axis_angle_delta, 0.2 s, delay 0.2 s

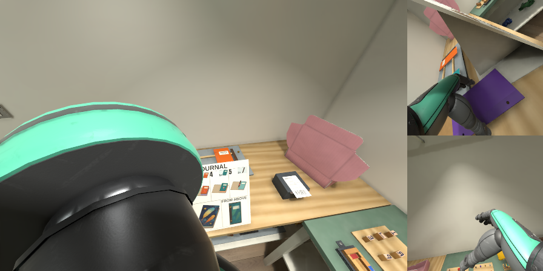R 379 -427 721, 67 43 -60, 67 -71 24, 96, tips 15 -12 123, 21 106 124, 4 106 125, -13 107 122, -28 104 102. L 38 514 39, 4 9 -100, -95 33 -1, 96, tips 15 17 121, 21 -106 124, 4 -110 124, -12 -111 120, -27 -104 102. Base. Head 58 38. Camera 48 73 695, 42 67 -62, 85 -53 0

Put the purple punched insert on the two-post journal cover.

right position: 0.0 0.0 0.0
left position: -0.1 -0.2 -0.1; rotation: -0.97 0.07 -0.22 0.1; thumb: 0.0 -0.1 0.0; index: 0.0 -0.4 -0.2; middle: 0.0 0.0 0.0; ring: 0.0 0.0 0.0; little: 0.0 -0.2 -0.1
base: 0.0 0.0 0.0
head: -0.1 -0.1
